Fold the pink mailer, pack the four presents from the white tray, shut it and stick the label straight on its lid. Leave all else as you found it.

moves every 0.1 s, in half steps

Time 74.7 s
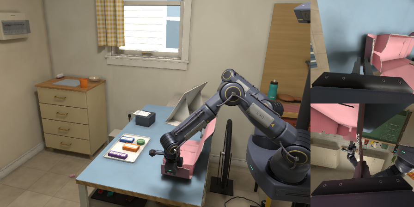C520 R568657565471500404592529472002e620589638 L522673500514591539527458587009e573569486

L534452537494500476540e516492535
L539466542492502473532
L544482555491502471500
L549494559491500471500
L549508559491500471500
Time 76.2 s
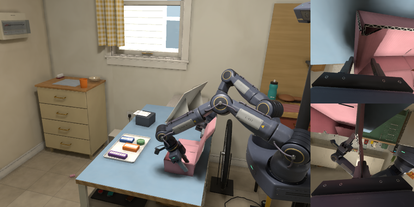C520 R568657565472500404592529473002e619589638 L541680523555583499522486597047e573589512

L500514476472520511460
L498508477481514506490
L498504481488508503490
L497502484495504502490
L499500487496502502472
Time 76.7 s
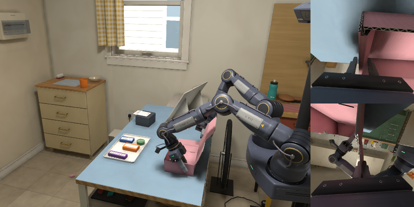C520 R568657565472500404592529473002e619589638 L540681520551585484530499595030e576591517

hold
hold
L498500490
hold
hold
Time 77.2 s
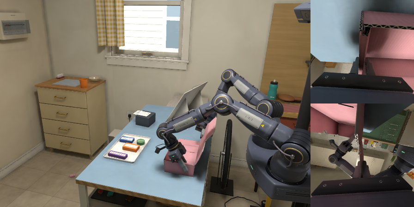C520 R568657564472500404592529473002e619589638 L540681520552584486530498595016e576591516

hold
L501500497500500500500
hold
L502500499
hold
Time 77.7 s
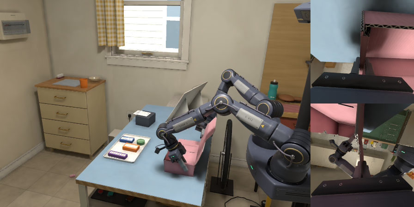C520 R568657564472500404592529473002e619589638 L540681519552584486530497595014e576591515

L502500499498500501518
hold
hold
hold
hold
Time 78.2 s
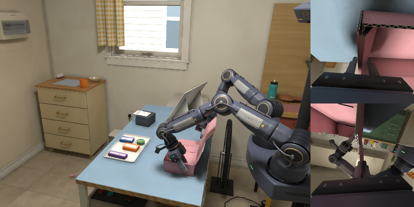C520 R568657564472500404592529473002e619589638 L540681520552584486530497595032e576591516

hold
L501500497501500502484
L500506496499502503500
L499510494496502502468
L499506492495502502500
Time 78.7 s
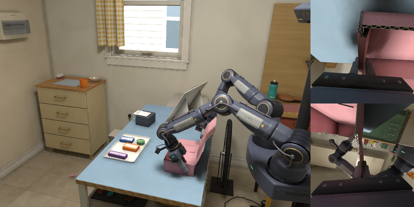C520 R568657564472500404592529473002e619589638 L540682519551585485530499595017e576591516

L499498494
hold
hold
hold
L502500499
hold
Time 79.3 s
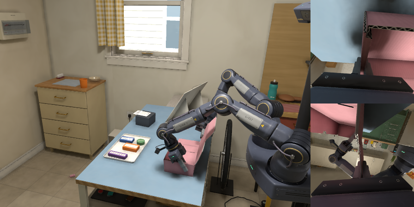C520 R568657564472500404592528473002e619589638 L540681519551585484530500596009e576591516

hold
L502514499500502500508
L502526499
L502534499499502503500
L502540499497502503500
L503542497490504502508
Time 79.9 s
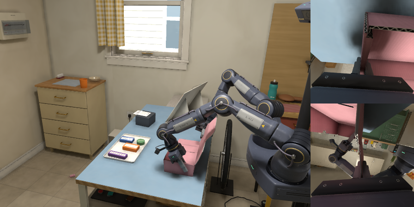C520 R568657564472500404592529473002e619590638 L539682519550585485529500596009e576592516

L505544496486504502500
L505540496482506504500
L505540496478506505500
L507530497485502500508
L507530497486504498500
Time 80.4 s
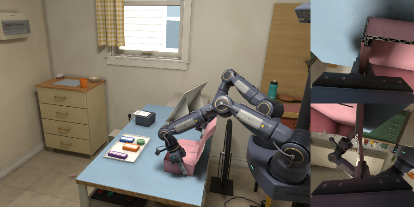C520 R568657564472500404592529473002e619590638 L539686518545587478528510596014e577594519

L510528498489506494508
L510526498
L510524498491506491508
hold
hold
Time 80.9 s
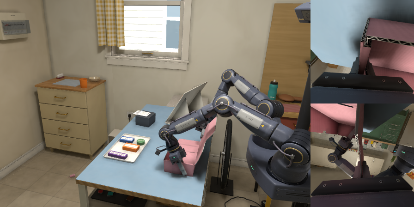C520 R568657564472500404592529473002e619590638 L538687518543587476527512595016e578594520

L512518501506506484490
R498510501 L512514503518506481500
R498502501 L513510501515504480493
R498494501501502497540 L513510499506502484486
R501492502501502497540
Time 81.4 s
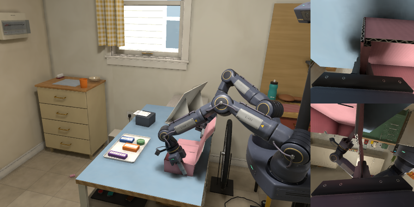C520 R567657564472500404592528473002e619589638 L538686519546588485531501595010e576592517

R502494499501500497540
R504496500499500498540 L512512497497500488500
R502500499500500500531
hold
hold
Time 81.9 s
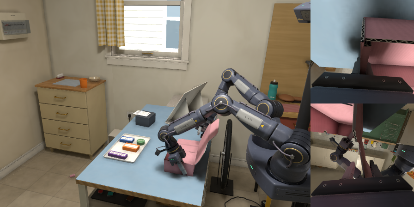C520 R568656565472500404592527473044e620588638 L539686519546588485530500595009e576592517

hold
R503500507
R515502548502502504500
R530506592505502506500
R539504601513496509500
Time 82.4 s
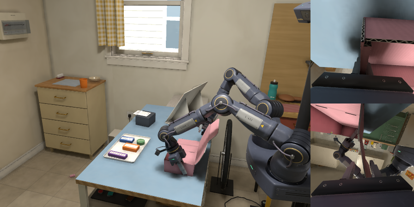C520 R572657577471502404591531473044e624587639 L539686519546588485530500595009e576592517

R537500582525486511500
R530500552544472515500
R524502524560462521500
R518502511568456524500
R516502510568456524500
